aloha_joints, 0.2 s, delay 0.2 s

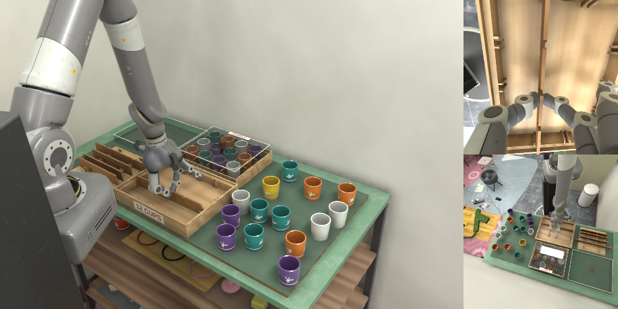R joints 12 35 1 134 -31 8 41, 447 -89 74, 9 -6 -99, 90 -42 10, 0, tips 0 -12 175, 30 101 174, 0 10 177, -30 101 174. Torso joints 847. Base. Camera -530 -535 835, 83 21 -52, 22 -98 -5
[0.215, 0.611, 0.021, 2.333, -0.546, 0.132, 0.717, 0.00, 0.000, -0.012, 0.175, 0.030, 0.101, 0.174, 0.000, 0.010, 0.177, -0.030, 0.101, 0.174, 0.847, 0.000, 0.000, 0.000]

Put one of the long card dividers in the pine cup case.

[0.237, 0.644, 0.025, 2.331, -0.539, 0.084, 0.718, 0.00, 0.000, 0.008, 0.165, 0.030, 0.107, 0.170, 0.000, -0.020, 0.160, -0.030, 0.107, 0.170, 0.847, 0.000, 0.000, 0.000]
